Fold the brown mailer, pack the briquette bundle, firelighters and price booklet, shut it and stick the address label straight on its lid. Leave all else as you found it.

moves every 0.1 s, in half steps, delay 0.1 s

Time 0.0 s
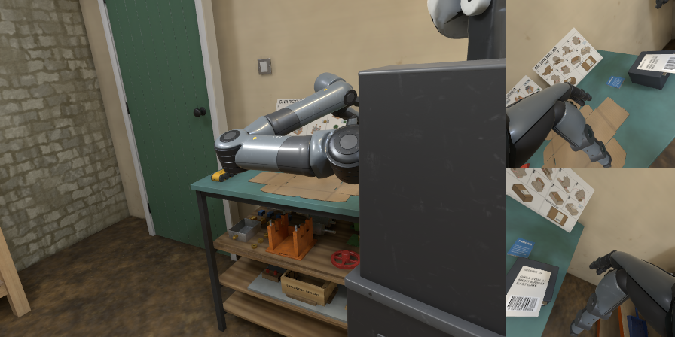C518 R657570470500600500573501568096t517487622i529606624m506607625r482607621e687528377 L575572513500600500426500432096t517513622i529394623m506393625r482393621e483552453

hold
R500494500 L500494500
R500482500e500482500 L500482500e500482500
R500464500e500464500 L500466500e500464500
R500452498e500454500 L500452498e500456500
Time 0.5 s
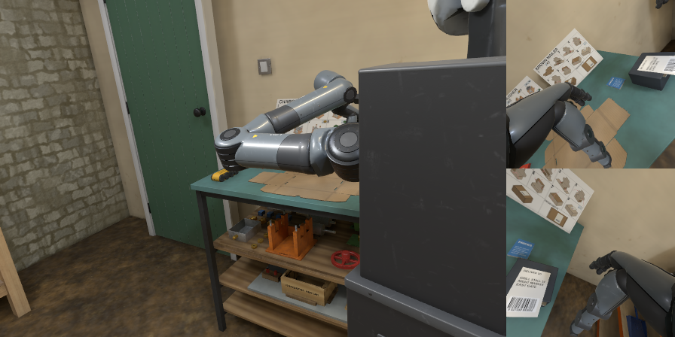C518 R657567470499600500573501568096t517487622i529606624m506607625r482607621e687527377 L575569513500600500426500432096t517513622i529394623m506393625r482393621e483551453

R500446498e498452500 L500446498e502456502
R500452500e498456500 L500452500e502458502
R500462500e500464500 L500462500e500462500
R500468500e502466500 L500466500e500464500
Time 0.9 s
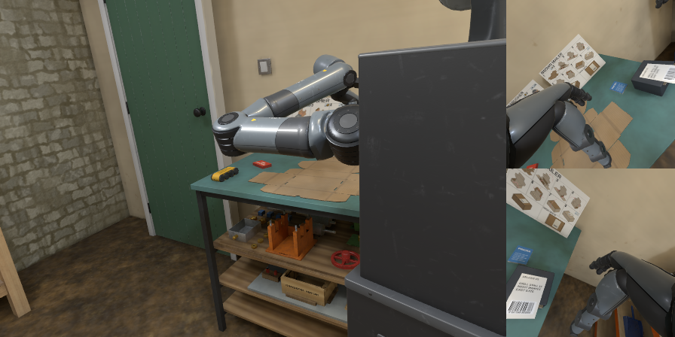C518 R657556470500600500573501568096t517487622i529606624m506607625r482607621e686517377 L575558513500600500426500433096t517513622i529394623m506393625r482393621e483541454

R500466500e502462500 L500464500e498460498
R500470500e502462500 L500468500e497458495
R500484498e500478502 L500484498e499474496
hold
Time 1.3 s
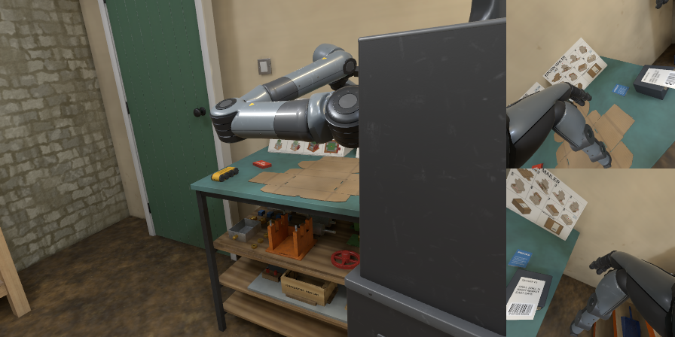C518 R657550470500600500573501568096t517487622i529606624m506607625r482607621e687509377 L575551513500600500426500433096t517513622i529394623m506393625r482393621e483533453

R500500500
hold
hold
hold
R498500500502500502500
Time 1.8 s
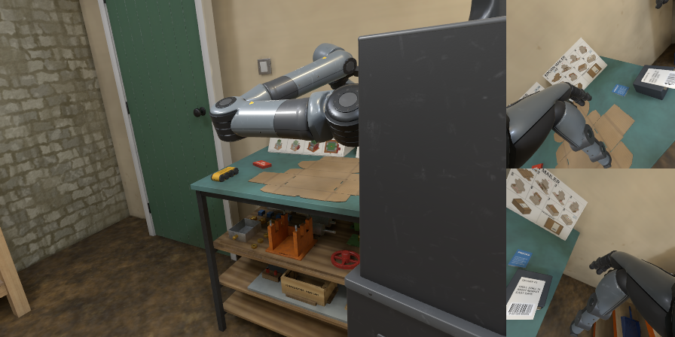C518 R657550470500600500573501568096t517487622i529606623m506607625r482607621e687508377 L576552513500600500426500432096t517513622i529394623m506393625r482393621e483532453

R492502500503502507500
R482504500504502517500e506504493
R469506502508504528500e509506488
R457506501512508539500e512510484
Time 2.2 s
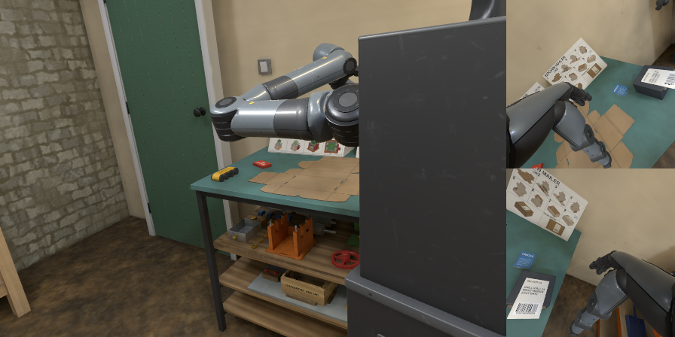C518 R654550470493600502574504567096t517487622i529606623m506607625r482607621e687509376 L576551513500600500426500433096t517513622i529394623m506393625r482393621e483532453

R445502498514512550500e512512484
R437494499514516560500e515516479
R431484497514522570500e518522473
R427470497513528583500e519524469
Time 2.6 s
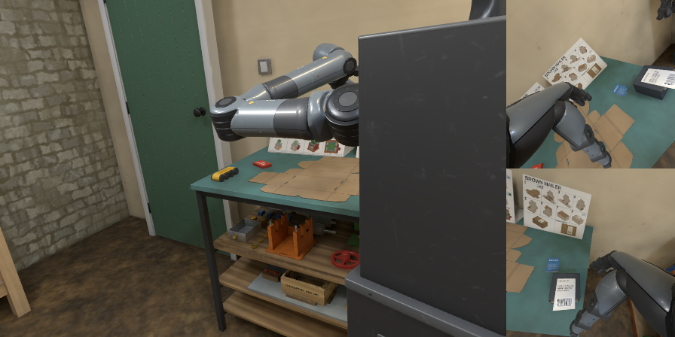C518 R642550470460591513575524562096t517487622i529606623m506607625r482607621e690511373 L576551513500600500426500433096t517513622i529394623m506393625r482393621e483532453

R429452495509534594500e520526465
R438432495502538605500e518526465
R454414496496544614500e519530459
R476402499491550621500e518530455
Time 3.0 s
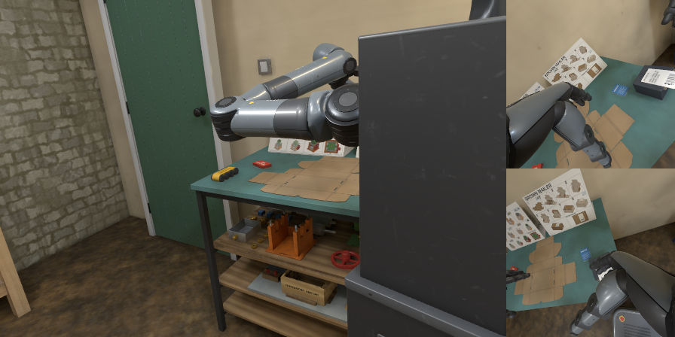C518 R625539470418546534557567547096t517487622i529606623m506607625r482607621e694516366 L575551513500600500426500433096t517513622i529394623m506393625r482393621e483532453

R503396503483554629500e517528450
R538394506475554636500e515532448
R570404509467554642500e514532446
R600422511461554645500e509532449
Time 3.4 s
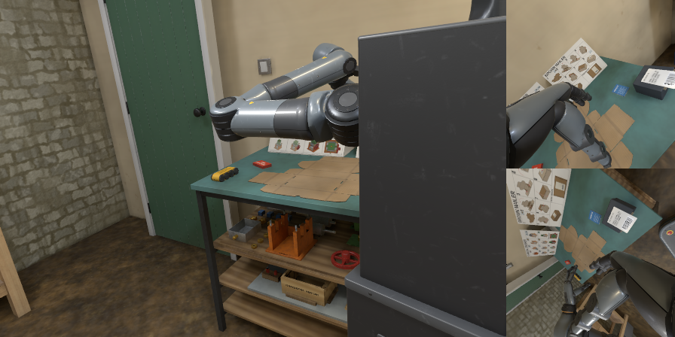C518 R626515472430475566489596525096t517487622i529606623m506607625r482607621e697522356 L575551513500600500426500433096t517513622i529394623m506393625r482393621e483532453

R627446511458554648500e508528444
R646470507462556647500
R660496499465556644500
R662524488468556638500
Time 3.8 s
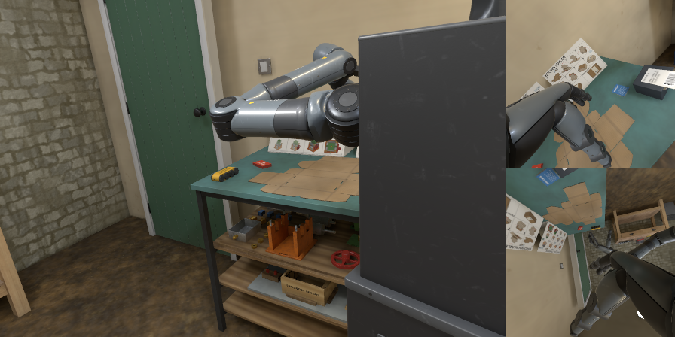C518 R654502476506462592414544524096t517487622i529606623m506607625r482607621e699527344 L576551513500600500426500433096t517513622i529394623m506393625r482393621e483532453

R658552477470558633500
R645580464471560627500e496514450
R625600451472560621500e495516456
R605614441472560613500
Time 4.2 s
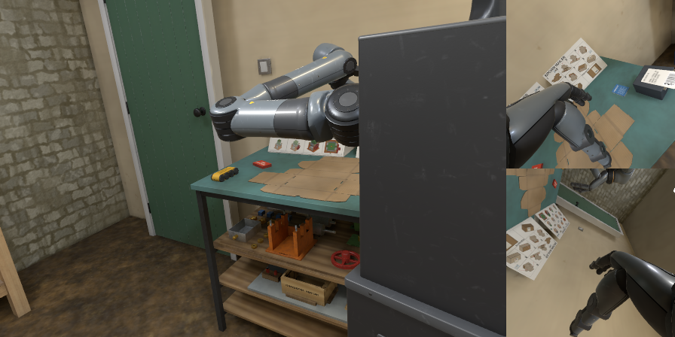C518 R689514471557520580427467560096t517487622i529606623m506607625r482607621e698530333 L576551512500600500426500433096t517513622i529394623m506393625r482393621e483532453

R582618432472560600500
R559618427472558590500
R539608424475554579500
R525600423475552568500
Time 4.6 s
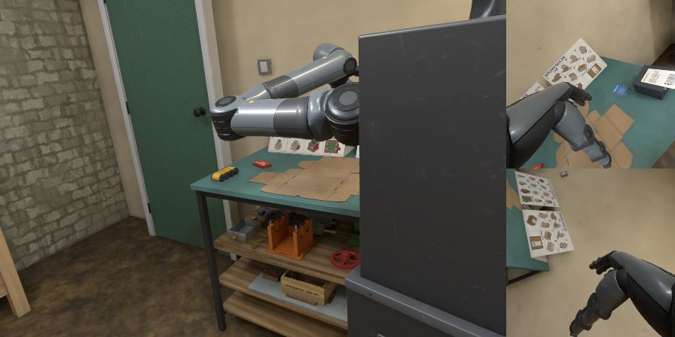C518 R707541455547576545496451587096t517487622i529606623m506607625r482607621e697531324 L576551512500600500426500433096t517513622i529394623m506393625r482393621e483531453

R512588427476548556500
R502574435478540546500
R498558444482534537500
R496544454484526527500
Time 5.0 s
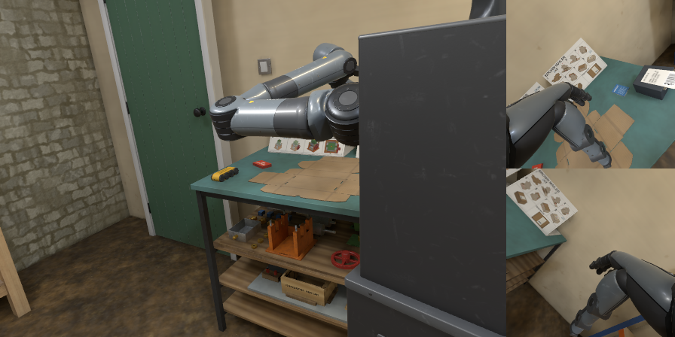C518 R709561439519596518544475586096t517487622i529606623m506607625r482607621e695531318 L576551512500600500426500433096t517513622i529394623m506393625r482393621e483531453

R495530466488518518500
R496518481492510510500
R500508492497504505500
hold
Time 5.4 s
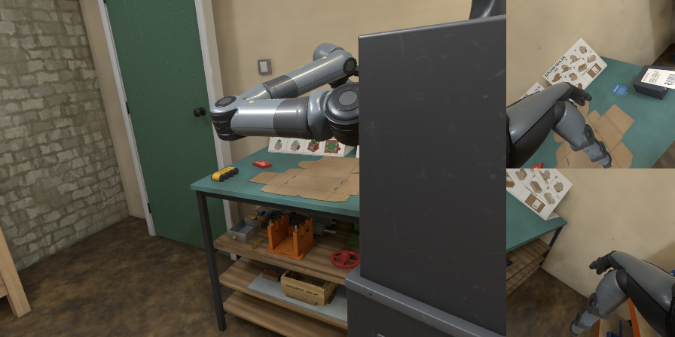C518 R708568431506600507559491580096t517487622i529606623m506607625r482607621e694530316 L576551512500600500426500433096t517513622i529394623m506393625r482393621e483531453

hold
hold
L554512487500518498500
L609526476503534497500
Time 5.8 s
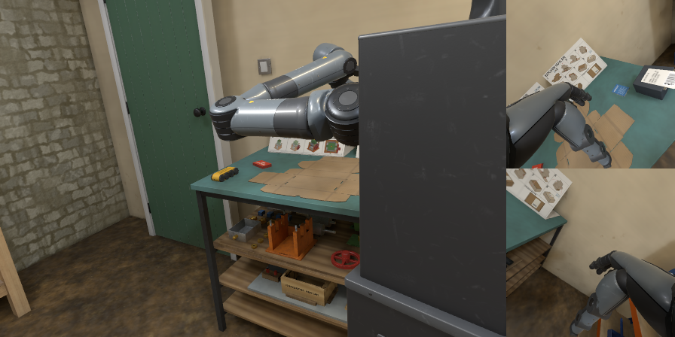C518 R708569430505600507560491580096t517487622i529606623m506607625r482607621e694530316 L577552512500600500425500433096t517513622i529394623m506393625r482393621e483531453

L633532471503540497500
R502502500 L635532470501542494500
L633530469501542494500
L631528469503542495500
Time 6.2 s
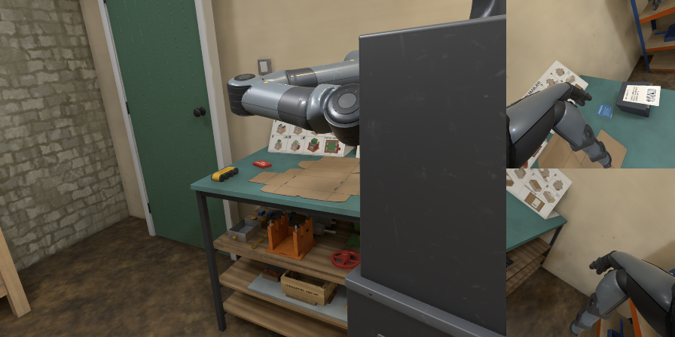C518 R708569430505600507560491580096t517487622i529606623m506607625r482607621e694530316 L605559506503600500409503459096t517513622i529394623m506393625r482393621e493520465

L631528471504542493500e616400541
L631530471502542492500
L631532469501540494500
L624526473503538495500
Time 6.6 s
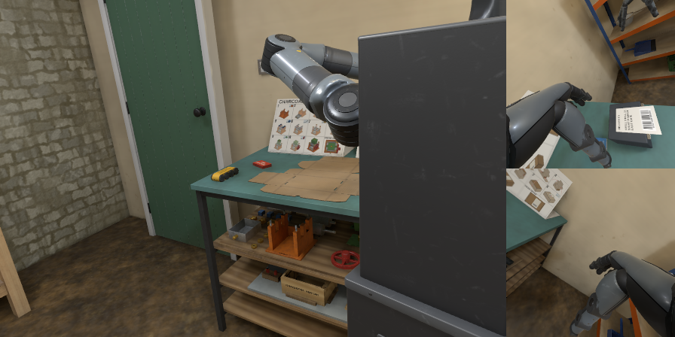C518 R708569430505600507559491580096t517487622i529606623m506607625r482607621e694530316 L632566499506600500401506489096t517513622i529394623m506393625r482393621e517499475

L580518480501524494500
hold
L500498498
hold
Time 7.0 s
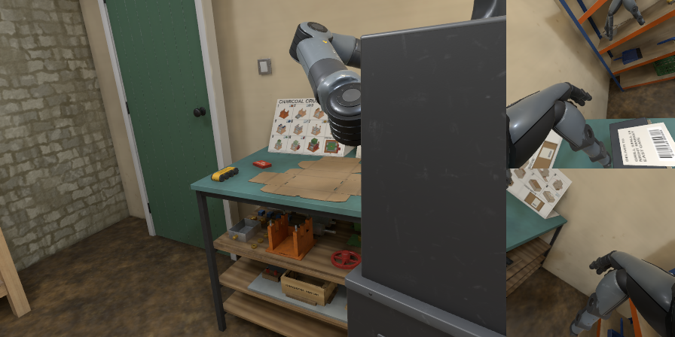C518 R708569430505600507560491580096t517487622i529606623m506607625r482607621e694530316 L646569496508600500400508503096t517513622i529394623m506393625r482393621e536494477

hold
hold
L504500501
L502500500
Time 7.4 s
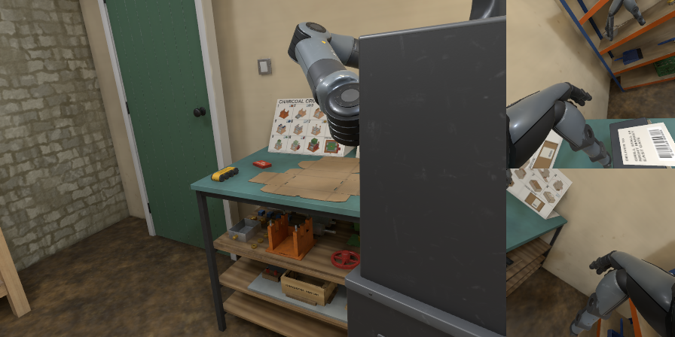C518 R708569430505600507559491580096t517487622i529606623m506607625r482607621e694530316 L646569496509600500400509503096t517513622i529394623m506393625r482393621e536494477

hold
hold
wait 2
B500500503
B500500509
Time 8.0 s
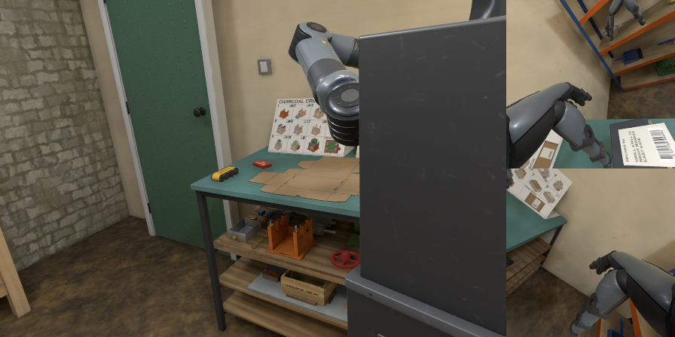C518 R708569430505600507559491580096t517487622i529606623m506607625r482607621e694530316 L646569496509600500400509503096t517513622i529394623m506393625r482393621e536493477

B500500517
B500500525
L498500502 B500500532
R497500503 B500500537
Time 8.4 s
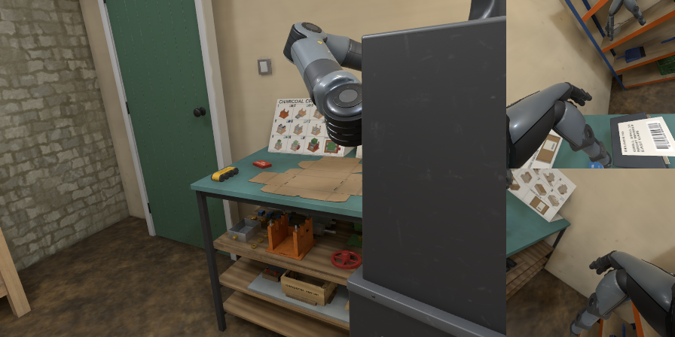C518 R705569436505600508556491582096t517487622i529606623m506607625r482607621e696530321 L641569499509600500400509499096t517513622i529394623m506393625r482393621e531493476

B500500543
B500500548
L498500502 B500500554
B500500558
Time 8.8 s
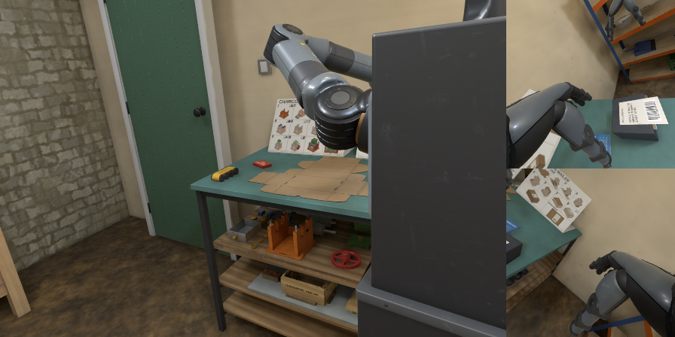C518 R695569452504600508545491589096t517487622i529606623m506607625r482607621e701530337 L623569507509600501401509486096t517513622i529394623m506393625r482393621e518494470

B500500564
B500500568
B500500572
B500500576
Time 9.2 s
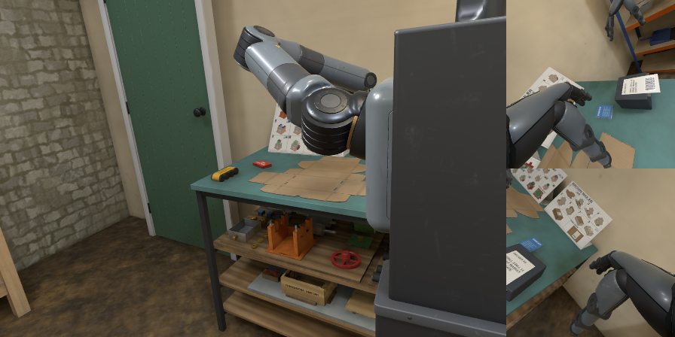C518 R676569474502600509528491596096t517487622i529606623m506607625r482607621e704530362 L596569514508600503406509468096t517513622i529394623m506393625r482393621e499494458

B500500579
R498498502 B500500582
B500500584
B500500585
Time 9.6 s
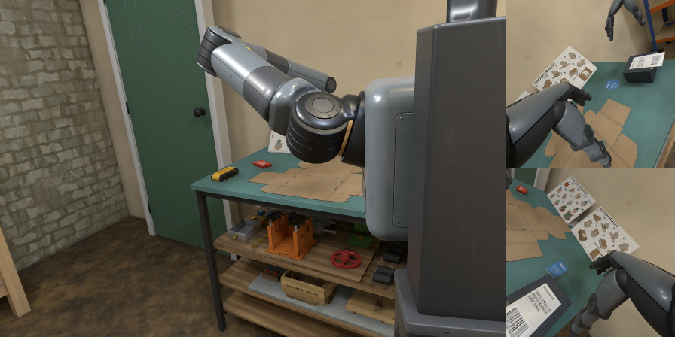C518 R648569495500600509505491599096t517487622i529606623m506607625r482607621e701530393 L561569515507600505416509447096t517513622i529394623m506393625r482393621e480494438

L498498498 B500500586
R500500498 B500500586
B500500587
L500500500 B500500586
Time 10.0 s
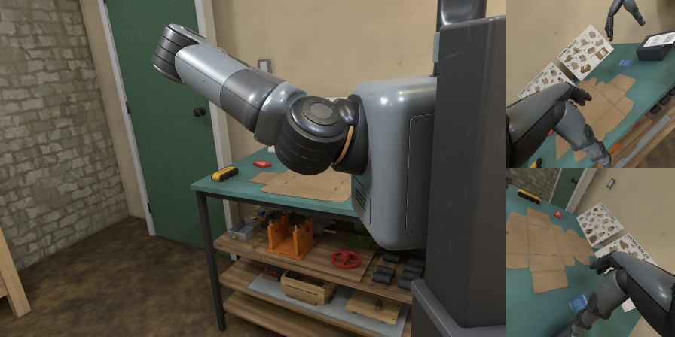C518 R613569510498600509480491597096t517487622i529606623m506607625r482607621e690531424 L523569507506600506432509427096t517513622i529394623m506393625r482393621e464494412

B500500584
B500500582
B500500579
B500500577
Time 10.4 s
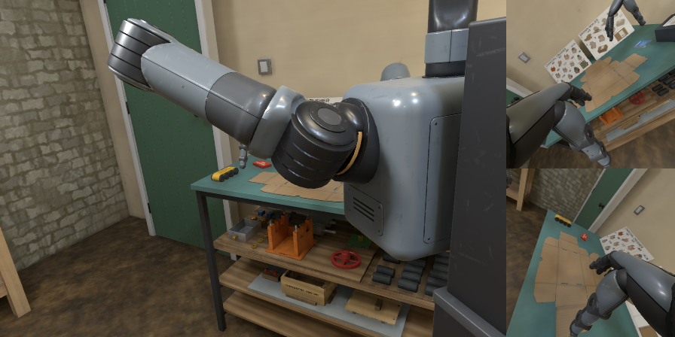C518 R576569516496600508456491589096t517487622i529606623m506607625r482607621e672531452 L489569491504600508452509413096t517513622i529394623m506393625r482393621e456494384

B500500573
B500500569
B500500564
L502500500 B500500560
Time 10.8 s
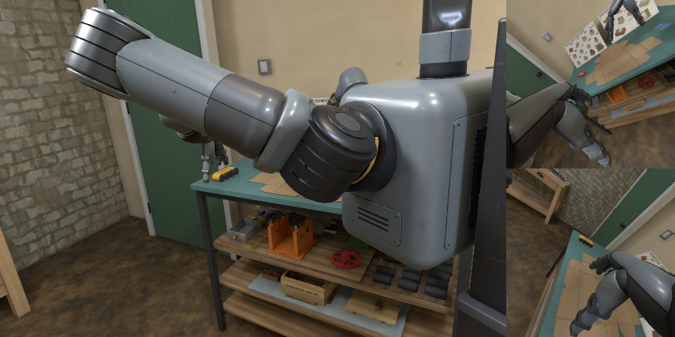C518 R542569512494600507437491577096t517487622i529606623m506607625r482607621e650531472 L464569469503600509473509404096t517513622i529394623m506393625r482393621e455494358

R502500500 B500500555
B500500549
B500500543
R502500500 B500500537
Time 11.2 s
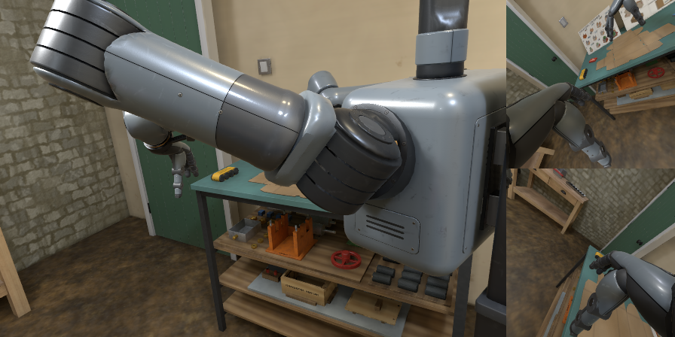C518 R518569505493600506425491566096t517487622i529606623m506607625r482607621e632531483 L448569449501600509489509401096t517513622i529394623m506393625r482393621e458494338

L502498502 B500500531
B500500524
R502500500 B500500517
R503500503 L502500502 B500500511
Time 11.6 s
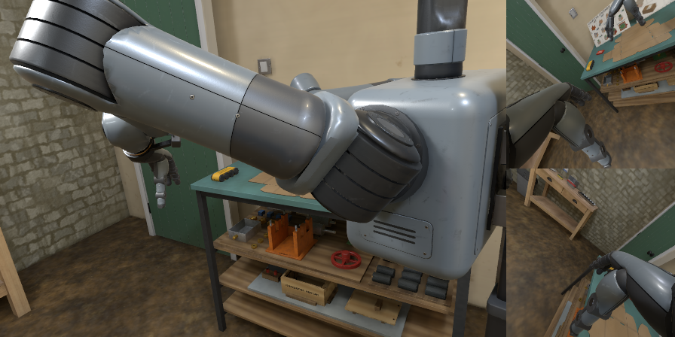C518 R505569499493600505419491558096t517487622i529606623m506607625r482607621e620530489 L441569437500600509499509400096t517513622i529394623m506393625r482393621e461494327

hold
L502500500 B504500500
B511500499
B520500499
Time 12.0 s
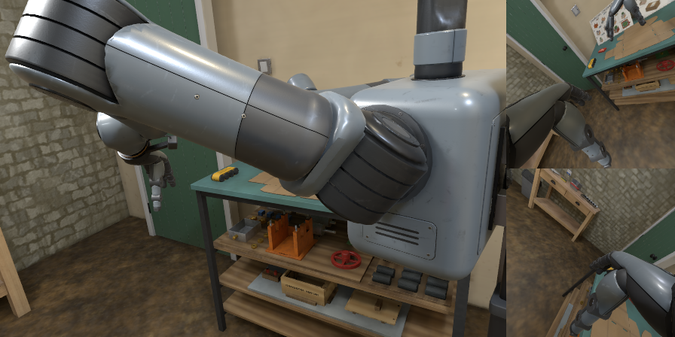C518 R503569499492600505418491556096t517487622i529606623m506607625r482607621e617530490 L439569435500600509501509400096t517513622i529394623m506393625r482393621e462493326

B528500500
B536500500
R498502502 B543500500
B549500499
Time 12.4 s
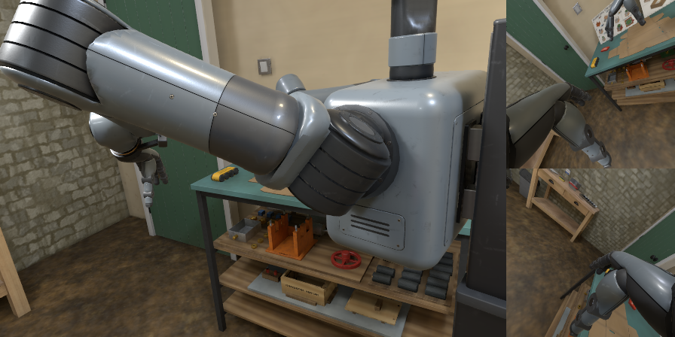C518 R495569507492600505418491557096t517487622i529606623m506607625r482607621e610530498 L431569443500600509501509400096t517513622i529394623m506393625r482393621e454493334

B555500499
B560500500
B564500500
B567500500
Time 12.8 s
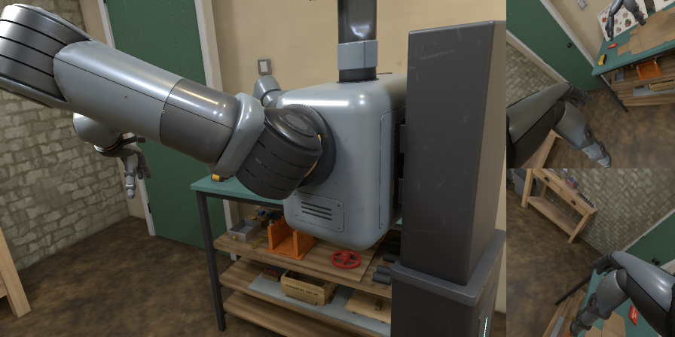C518 R478569523492600505418491557096t517487622i529606623m506607625r482607621e593530514 L415568460500600509501509400096t517513622i529394623m506393625r482393621e437493350

B569500500
B570500500
B571500499
B570500499
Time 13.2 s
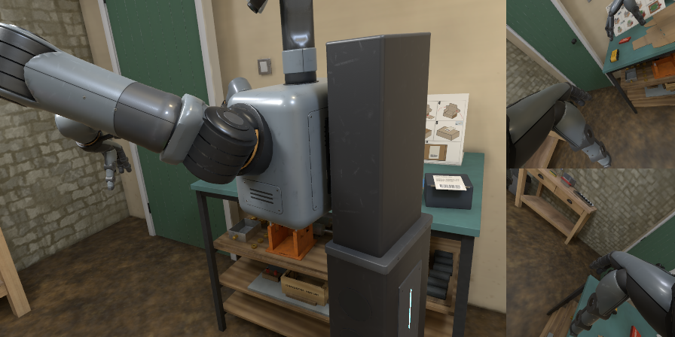C518 R457569544492600505418491557096t517487622i529606623m506607625r482607621e572530535 L394569481500600509501509400096t517513622i529394623m506393625r482393621e416493371

B568500500
B566500500
B563500500
B558500500
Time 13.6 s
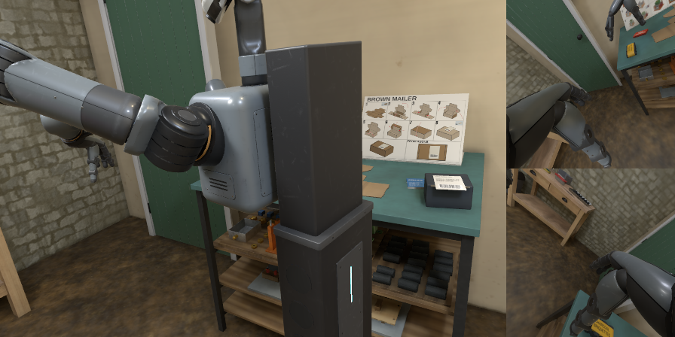C518 R436569565493600505418491557096t517487622i529606623m506607625r482607621e551530556 L373569502500600509501509400096t517513622i529394623m506393625r482393621e395493392

B552500500
B546500500
B540500499
B532500500
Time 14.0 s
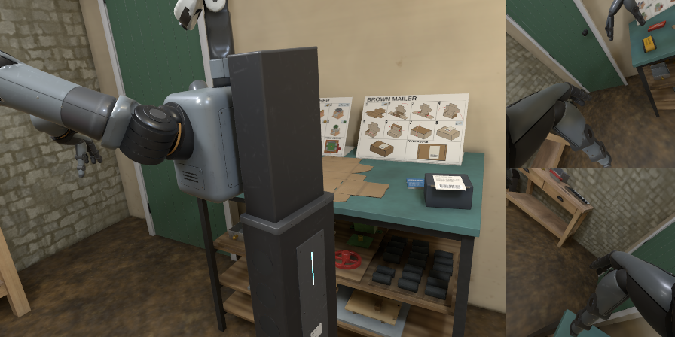C518 R420569582493600505418491557096t517487622i529606623m506607625r482607621e535530572 L356569519500600509501509400096t517513622i529394623m506393625r482393621e379493409

B525500500
B517500500
B508500500
B502500498
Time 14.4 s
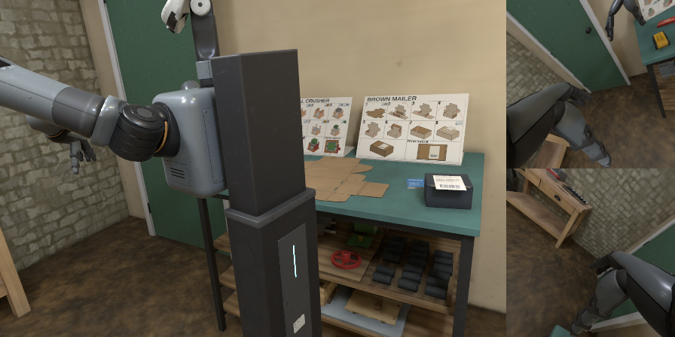C518 R411569590493600505418491557096t517487622i529606623m506607625r482607621e527530581 L348569527500600509501509400096t517513622i529394623m506393625r482393621e371493417

B500500492
B500500484
B500500475
R501502504 B500500468
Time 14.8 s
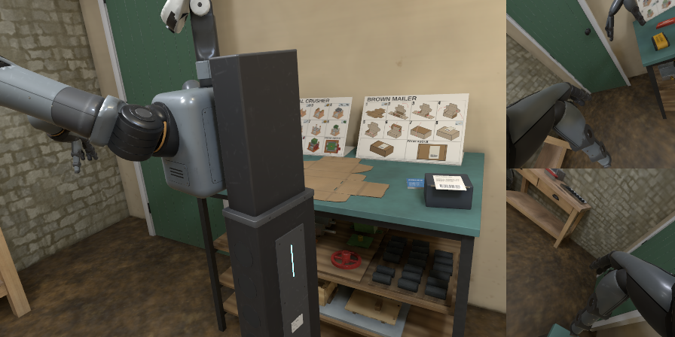C518 R414568591493600505419491558096t517487622i529606623m506607625r482607621e529530580 L349569529500600509499509400096t517513622i529394623m506393625r482393621e369493420

R503500503500502500500 L502500502500502500500 B500500461
B500500454
L502498500 B500500448
B500500442
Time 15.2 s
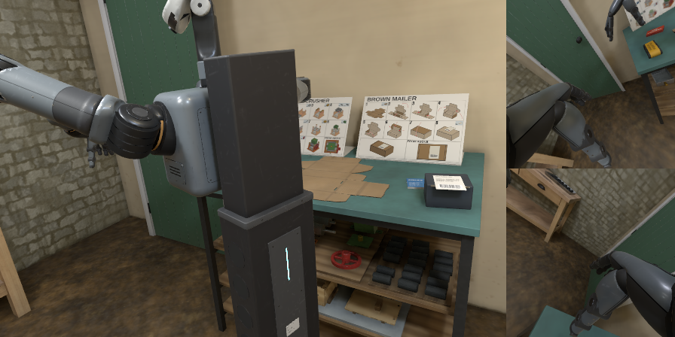C518 R430569598493600506427491568096t517487622i529606623m506607625r482607621e543530574 L358569544501600509487509401096t517513622i529394623m506393625r482393621e366494432

L502500502 B500500437
R502500500 B500500432
B500500427
B500500423
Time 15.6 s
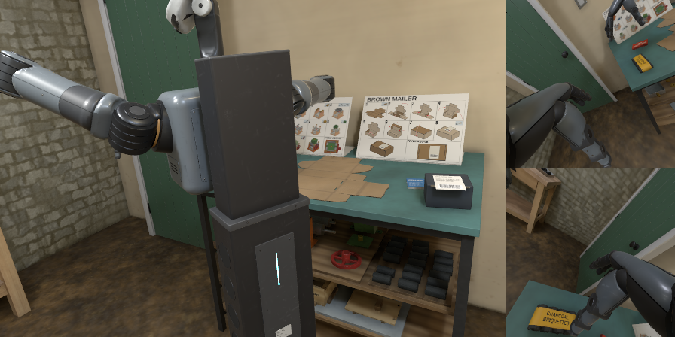C518 R457569606495600507441491580096t517487622i529606623m506607625r482607621e563530560 L376569565503600509469509406096t517513622i529394623m506393625r482393621e363494454

L502500500 B500500420
R502500500 B500500418
B500500417
B500500415
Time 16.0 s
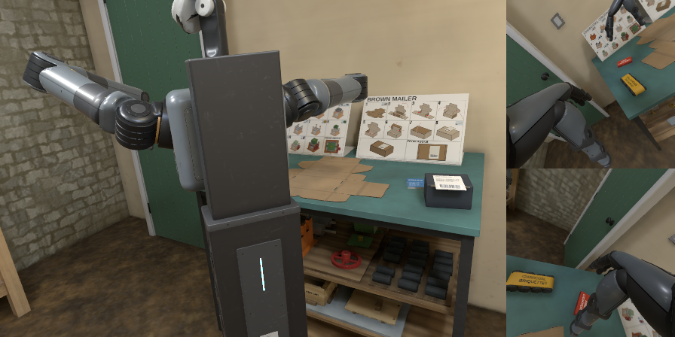C518 R492569607496600508461491592096t517487622i529606623m506607625r482607621e585530538 L405569587505600508447509415096t517513622i529394623m506393625r482393621e366494482

B500500415
B500500415
B500500417
B500500419
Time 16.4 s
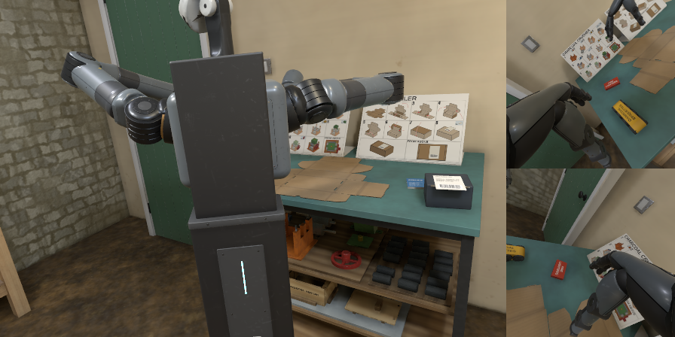C518 R530569599498600509485491599096t517487622i529606623m506607625r482607621e602530509 L440569602507600506428509431096t517513622i529394623m506393625r482393621e376494510

B500500421
B500500425
B500500429
B500500434
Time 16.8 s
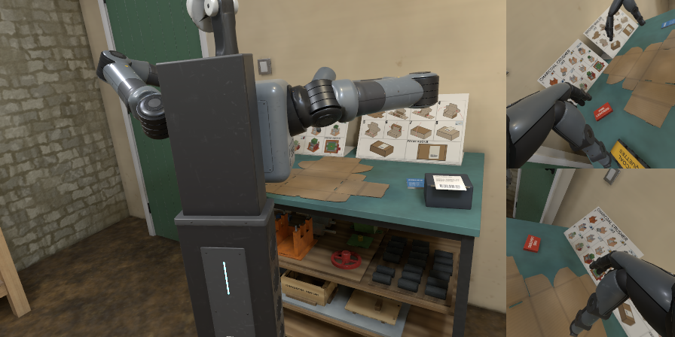C518 R562569584501600509509491599096t517487622i529606623m506607625r482607621e611530479 L475569607508600504414509450096t517513622i529394623m506393625r482393621e391494533

B500500439
R498500500 L498498500 B500500446
B500500452
B500500459
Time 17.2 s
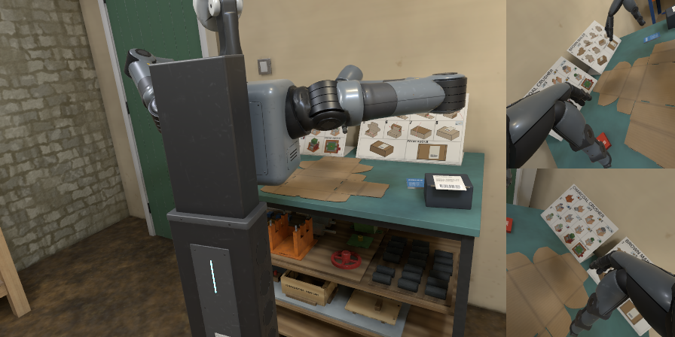C518 R584569566502600509527491596096t517487622i529606623m506607625r482607621e612530455 L503569606508600503406509467096t517513622i529394623m506393625r482393621e407494549

R498498502 L498500500 B500500466
B500500473
L498500502 B500500481
R498500502 B500500488
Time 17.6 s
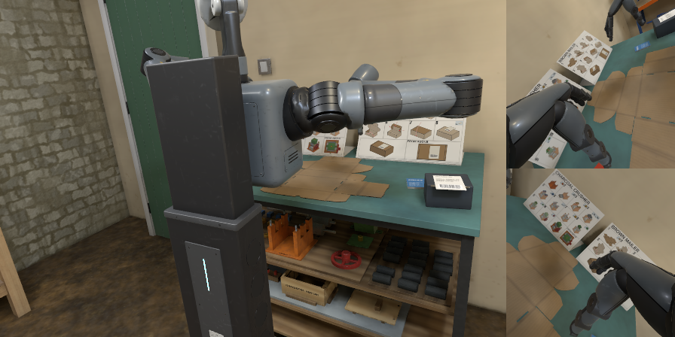C518 R595569555503600508537491592096t517487622i529606623m506607625r482607621e611530441 L518569602509600502403509478096t517513622i529394623m506393625r482393621e417494556

L496500501
R498500502
hold
hold
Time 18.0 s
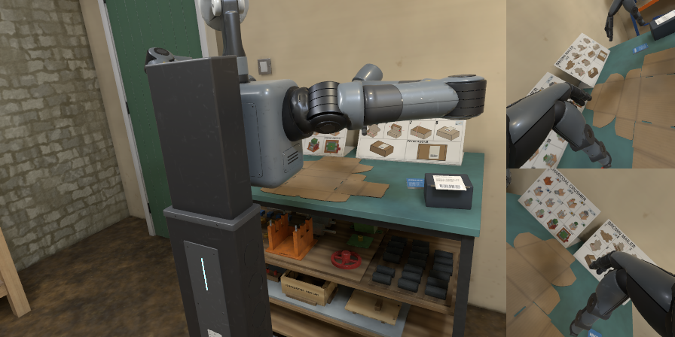C518 R596569553503600508539491591096t517487622i529606623m506607625r482607621e611530438 L521569602509600502403509480096t517513622i529394623m506393625r482393621e418494557

hold
hold
Le493510503
Le489518506
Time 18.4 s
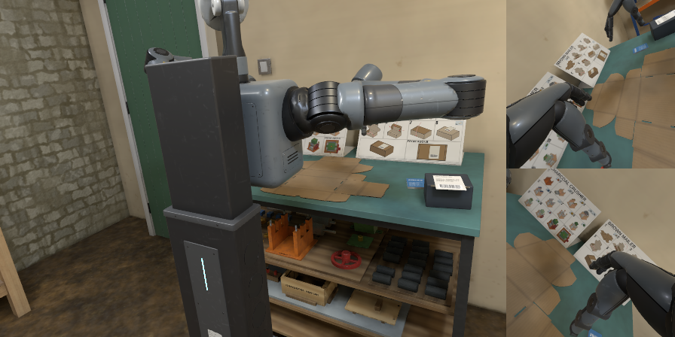C518 R596569553503600508539491592096t517487622i529606623m506607625r482607621e611530438 L521569602509600502403509480096t517513622i529394623m506393625r482393621e418494557

Le486522507
hold
hold
L500500500
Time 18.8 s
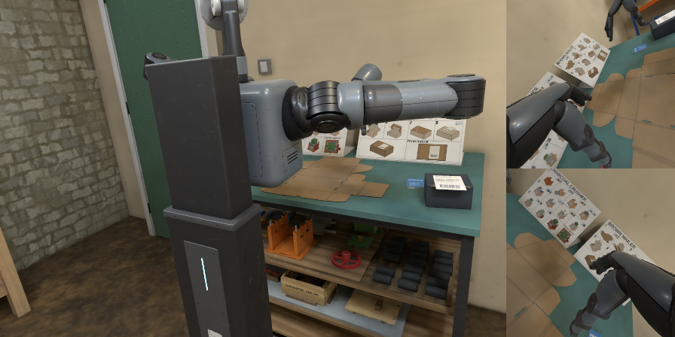C518 R596569553503600508539491592096t517487622i529606623m506607625r482607621e611530439 L521569602509600502403509480096t517513622i529394623m506393625r482393621e416497558

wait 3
L498498502
L492494507502498500500
L483488515502494498500
L472480525504492499500
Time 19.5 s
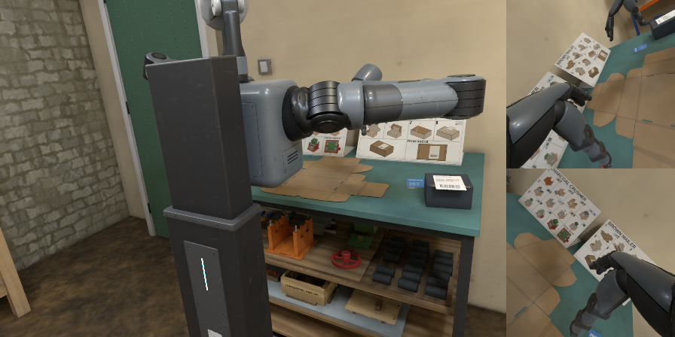C518 R596569553503600508539491592096t517487622i529606623m506607625r482607621e611530439 L520568603509600502403509479096t517513622i529394623m506393625r482393621e416497558

L462472535505490497500
L450468541505488497500e467496481
L442464543505486495500e462496476
L437458546506484493500e457500472
